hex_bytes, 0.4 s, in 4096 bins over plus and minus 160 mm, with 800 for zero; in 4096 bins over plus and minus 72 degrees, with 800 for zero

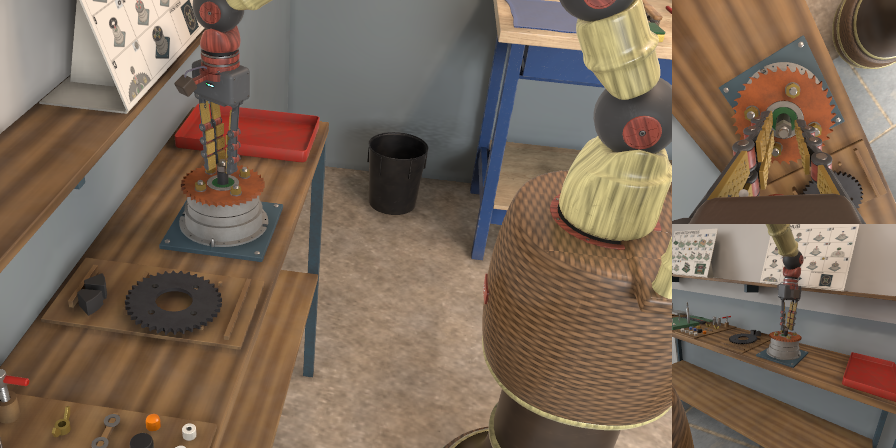R -167 653 1211, 0 100 0, 82 0 -58, 27. Base. Camera 800, 3 54 84, 100 -6 0

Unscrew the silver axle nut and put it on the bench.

7FE7FF7FE8047FE773E6B800800800
